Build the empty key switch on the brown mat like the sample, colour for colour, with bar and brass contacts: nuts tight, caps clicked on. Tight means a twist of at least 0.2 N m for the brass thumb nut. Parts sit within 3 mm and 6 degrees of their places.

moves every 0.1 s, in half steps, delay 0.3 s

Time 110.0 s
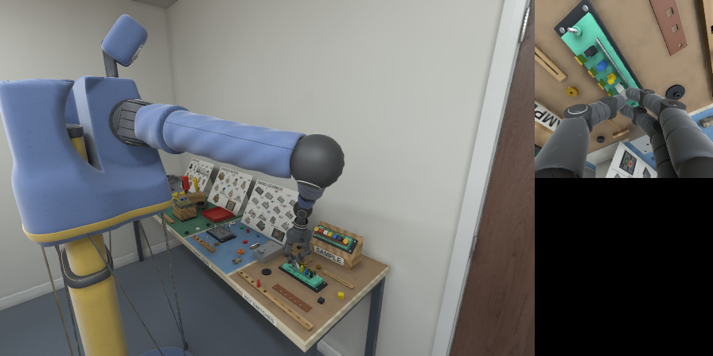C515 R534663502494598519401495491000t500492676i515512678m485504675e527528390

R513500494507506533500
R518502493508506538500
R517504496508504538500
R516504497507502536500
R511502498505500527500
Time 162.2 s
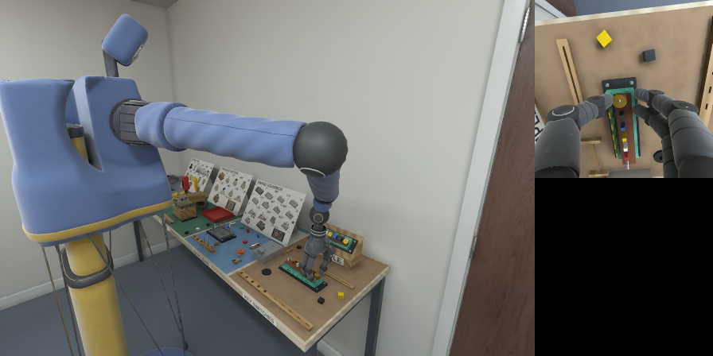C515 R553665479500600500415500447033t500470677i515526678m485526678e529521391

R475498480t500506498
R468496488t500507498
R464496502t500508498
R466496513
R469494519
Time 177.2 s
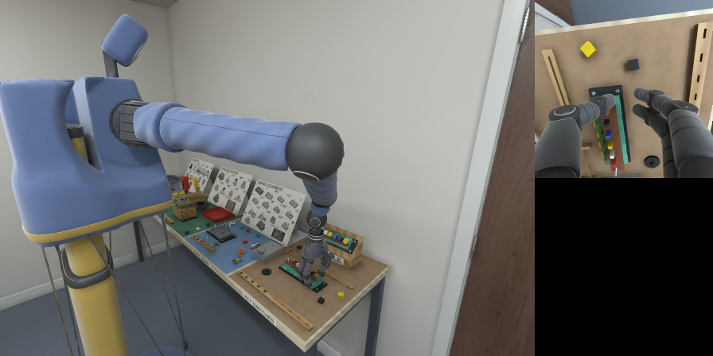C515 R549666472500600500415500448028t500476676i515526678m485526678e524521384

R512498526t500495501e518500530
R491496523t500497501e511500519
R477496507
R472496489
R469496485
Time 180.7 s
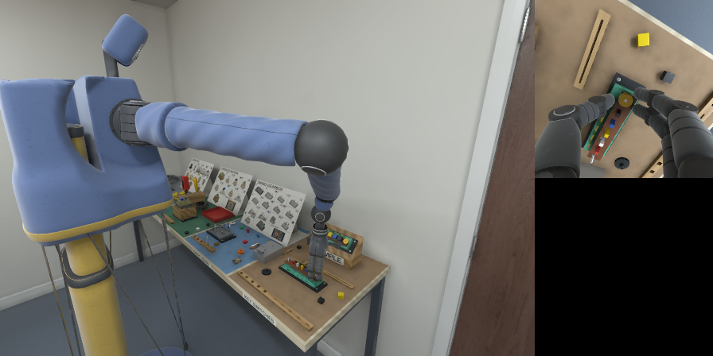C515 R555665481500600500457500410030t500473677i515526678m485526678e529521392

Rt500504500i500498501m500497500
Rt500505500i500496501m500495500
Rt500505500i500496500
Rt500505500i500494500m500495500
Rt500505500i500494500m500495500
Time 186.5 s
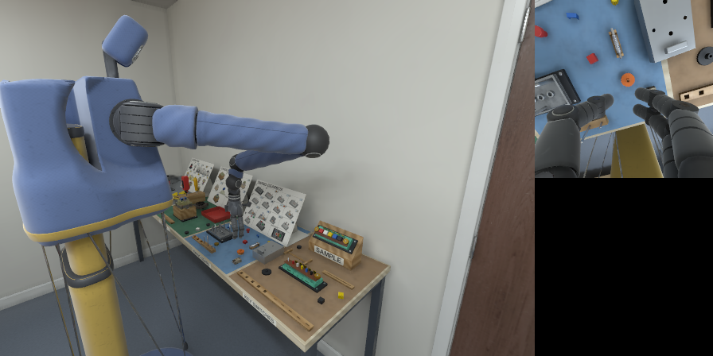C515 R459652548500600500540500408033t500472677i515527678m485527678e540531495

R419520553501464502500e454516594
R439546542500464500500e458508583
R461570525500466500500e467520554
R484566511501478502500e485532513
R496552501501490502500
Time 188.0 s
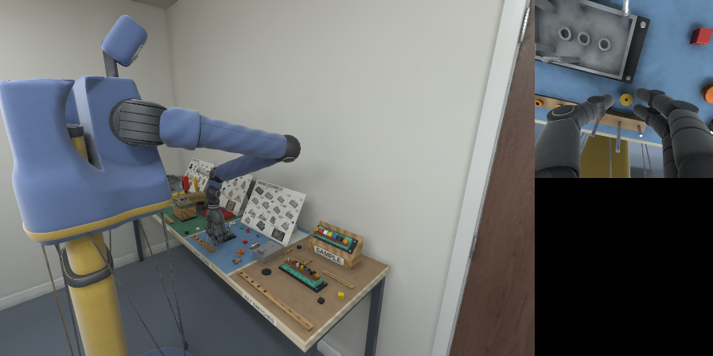C515 R433673566500600500579500438033t500472677i515527678m485527678e524543528

hold
Rt500505500i500495500m500495500
hold
Rt500505500i500495500m500495500
Rt500505500i500495500m500495500
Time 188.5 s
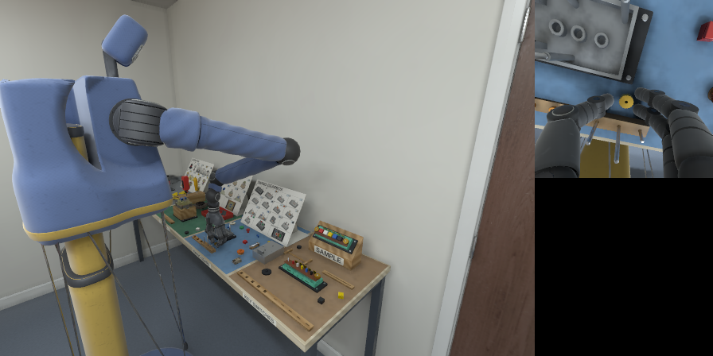C515 R432675565500600500579500438033t500472677i515527678m485527678e523546527

Rt500505500i500495500m500495500
Rt500505500i500495500m500495500
Rt500505500i500495500m500494500
R497500500t500500499i500495500m500499500
Rt500502499i500499499m500498499
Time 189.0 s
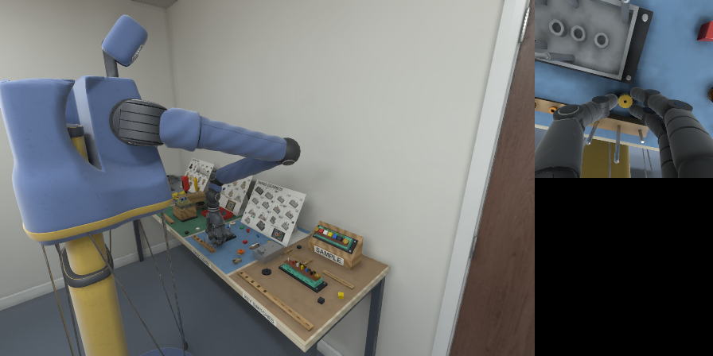C515 R432675565500600500579500438018t500479677i515519678m485520678e523546527

Rt500506498i500497498m500496498
Rt500509497i500496498m500494498
hold
R497498500
R497494500
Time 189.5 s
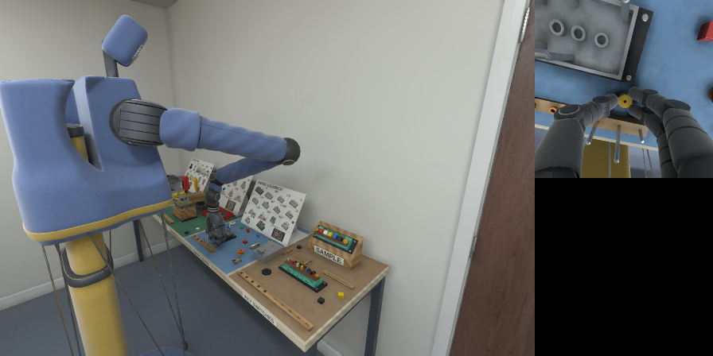C515 R432675565500600500579500438015t500480677i515517678m485518678e523546527

R497480500
R497462500
R498440501500504500500
R500418500500510500500
R516412489499520498500e525430484
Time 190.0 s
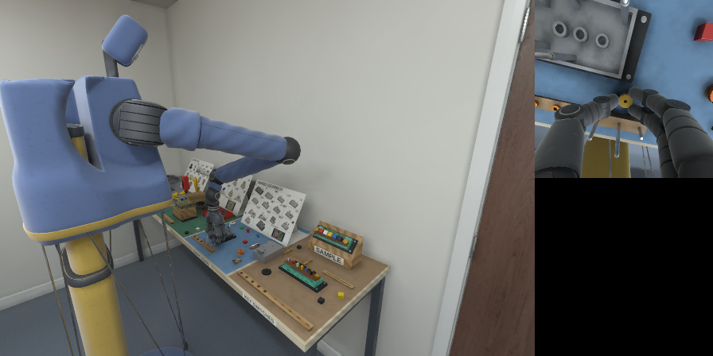C515 R432673565500600500579500438014t500481676i515517678m485518678e524545527

R544424475499534498500e539432451
R567448461500542500500
R583476453500542500500
R592494448498542501500
R590498449497542500500
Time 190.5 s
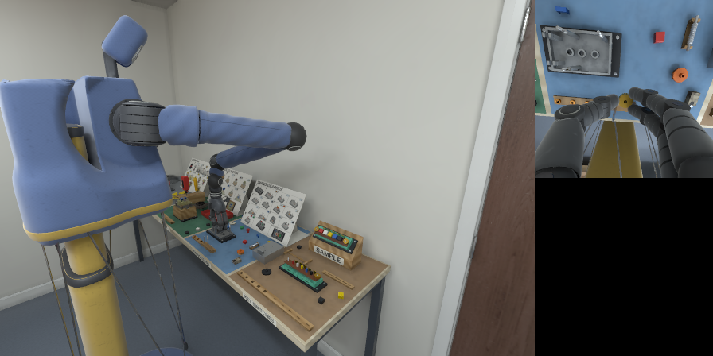C515 R439653562500600500565500424014t500481676i515517678m485518678e529529523

R589498450499542498500e537480377
R589498450500542497500
R588498449499542498500
R592498448499542498500
R590498449500542500500
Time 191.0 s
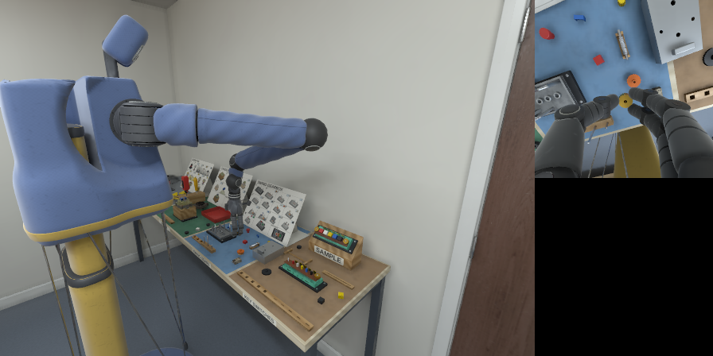C515 R468651546500600500525500403014t500481676i515517678m485518678e544523483

R592498448499542498500e505486377
R592498448500542497500e499480385
R587496451500542497500
R589496450499542498500
R589498450500542500500
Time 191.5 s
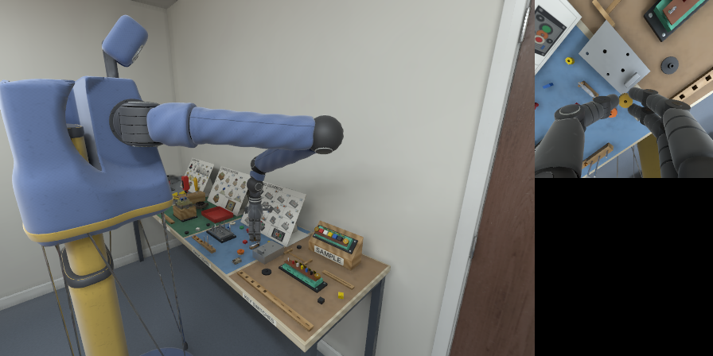C515 R491652533500600500489500401014t500481676i515517678m485518678e546520455

R589500450502540499500
R586504450499540498500e483496422
R568512460499534498500e487498448
R543524476499526498500e492510470
R519522489500516497500e495512485
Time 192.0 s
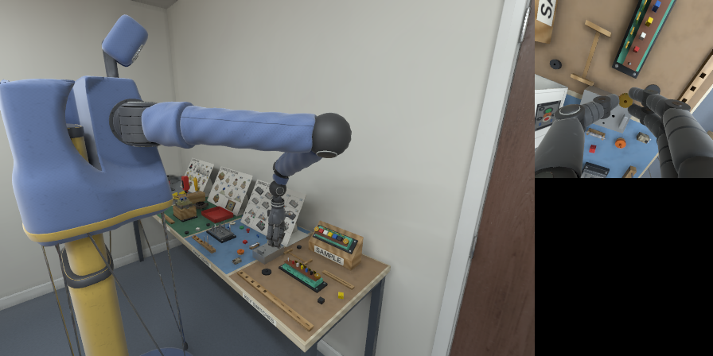C515 R517652519500600500451500413014t500481676i515517678m485518678e543518427

R505510496500508497500
hold
R496496501
hold
hold
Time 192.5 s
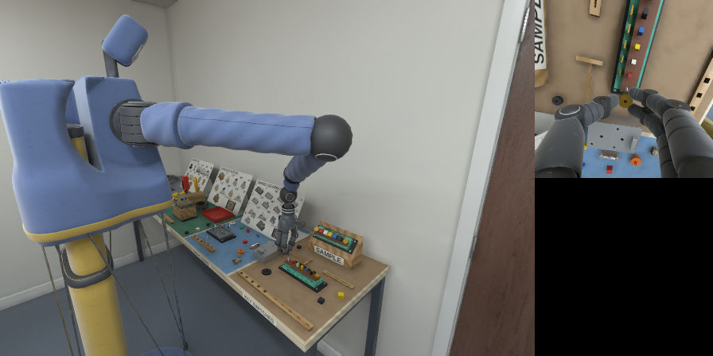C515 R526657514500600500436500424014t500481676i515517678m485518678e541519420

R502504493
R507512486
R505514490
R500514497
R498510501
R497508503500500500500
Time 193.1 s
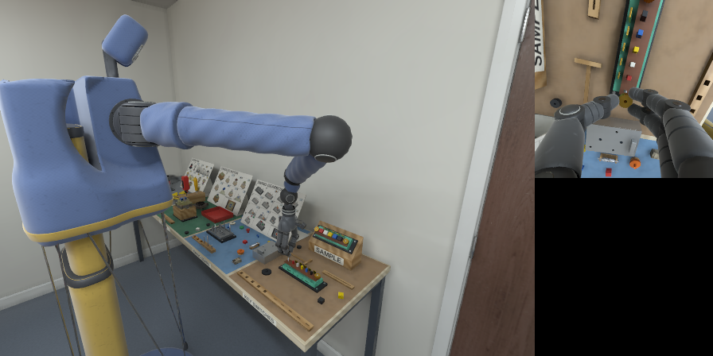C515 R527658512500600500436500423014t500481676i515517678m485518678e540519419

R496506501
R496506498
R497508500
R497510500
R498508501
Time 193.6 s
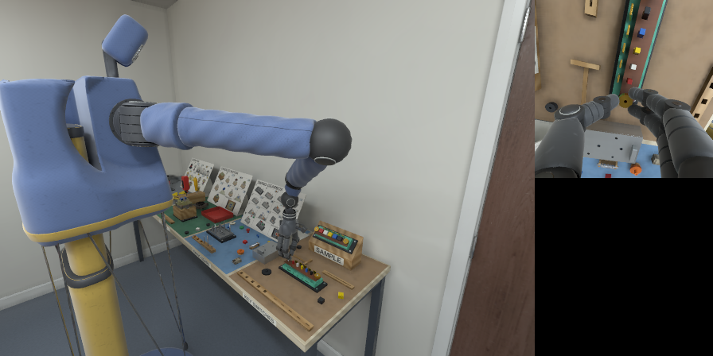C515 R527662512500600500436500423014t500481676i515517678m485518678e541521420

R497506500500504500500
R497502500500526500500
R499500498500552500500e498506491
R497500497500570500500
R496498498500580500500
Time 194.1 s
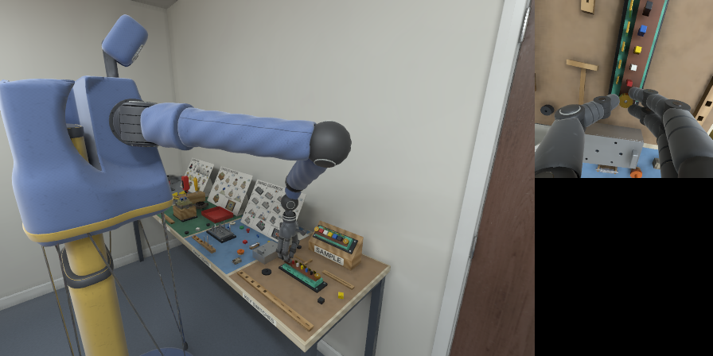C515 R527665512500600500435500424014t500481676i515517678m485518678e541523420

R496498498500582500500e497508490
R496500498500578500500
R496500498500548500500
hold
R496498501499502498500
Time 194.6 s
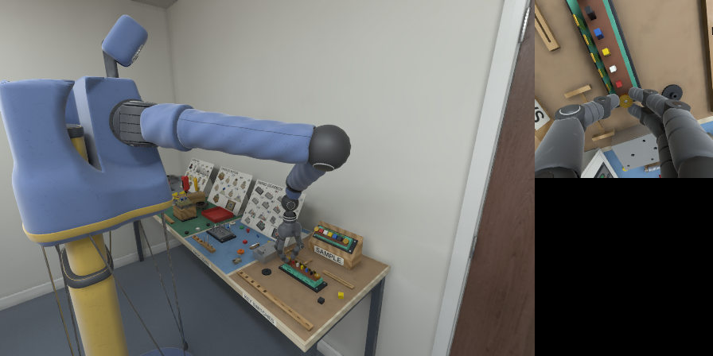C515 R528665512500600500402500478013t500481676i515517678m485518678e540525418

hold
hold
Rt500505499i500496499m500496499
Rt500502500i500499500m500498500
Rt500499500i500501500m500501500
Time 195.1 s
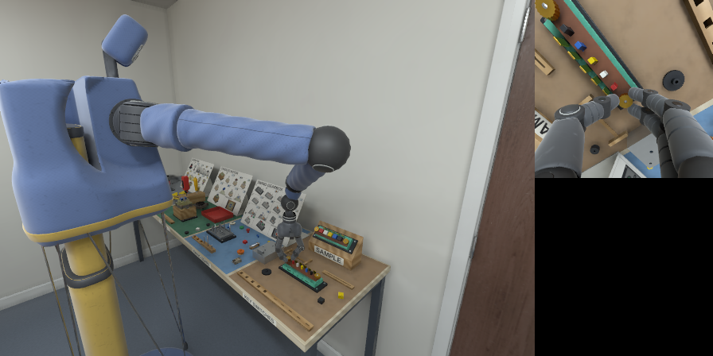C515 R528665512500600500400500501013t500481676i515517678m485518678e540526418

Rt500498500i500502500m500502500
Rt500497500i500504500m500504500
Rt500496500i500505500m500505500
Rt500494500i500507500m500506500
hold
Rt500494500
Rt500494500
R500496500500496500500
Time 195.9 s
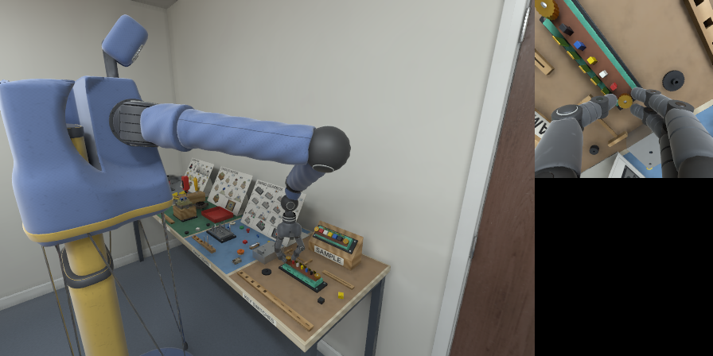C515 R527665512500600500400500500023t500477676i515522678m485523678e540526418

R500484500500484500500t500494501
R493470501500472500500
R466474497500464500500
R441486490500462500500t500502500e499492493
R447500466500462500500t500504500
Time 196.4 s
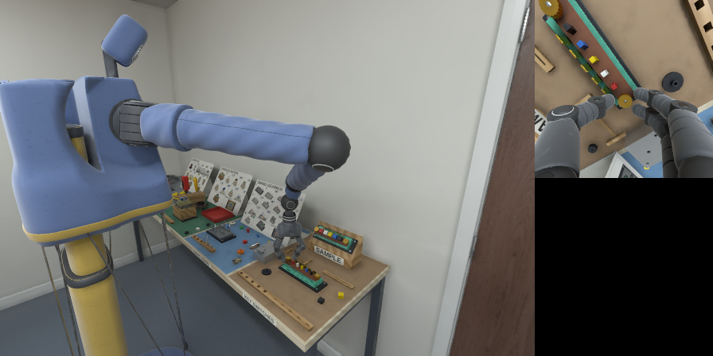C515 R527664511500600500400500495031t500472676i515525678m485525678e540525418

R469512448500462500500
R487518461500464500500
R494520484498464501500
R501512504498464501500
R503502513498462501500
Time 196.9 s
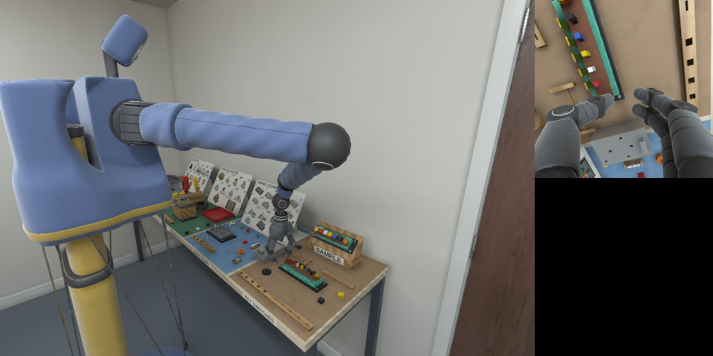C515 R518662505501600500408501460031t500472676i515525678m485526678e538523412

R501496520500464500500e506496516
R500496524502466499500t500495501e507494520
R505496527500478500500t500493502
R513498528500490500500t500491503
R522496523t500489504
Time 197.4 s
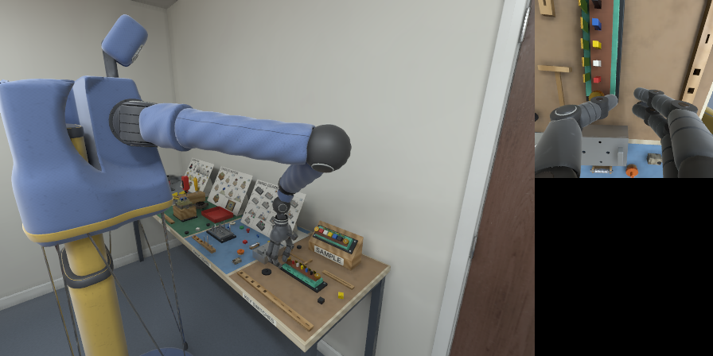C515 R518665505500600500428500431024t500479675i515525678m485526678e539524414

R531496515t500484505
R539498503t500481505
R542500490t500481505
R531502484t500489502
R518492487t500499500
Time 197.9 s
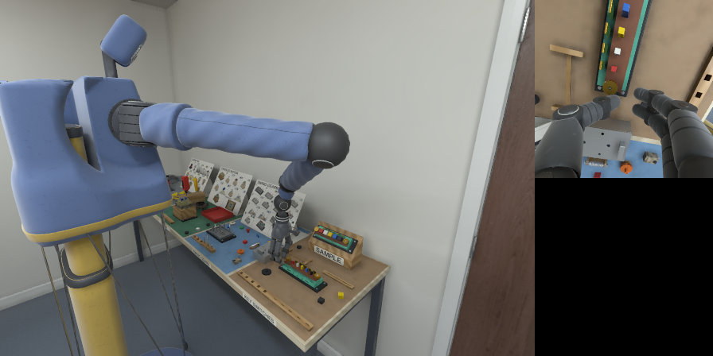C515 R520664511499600500437500422021t500482674i515525678m485526678e540524419

R482476492t500507498
R451468489t500509498
R454486471t500508498e491494474
R469510455
R485518470t500502500
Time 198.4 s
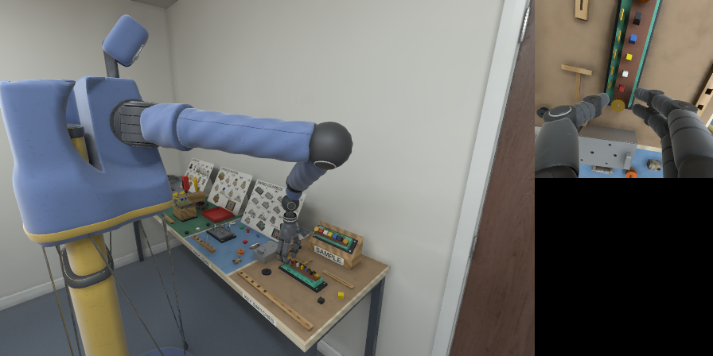C515 R526663508500600500436500423038t500465678i515525678m485526678e539522415

R492520491
R498510513
R497500521
R495496525
R495496528t500495501
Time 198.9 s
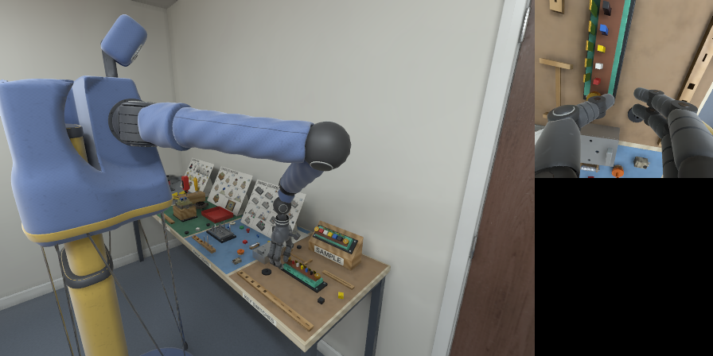C515 R519665501500600500436500423030t500473677i515525678m485526678e537523410

R502496530t500492502
R512498529t500490502
R522496523t500488503
R533496517t500484505
R541496505t500481506
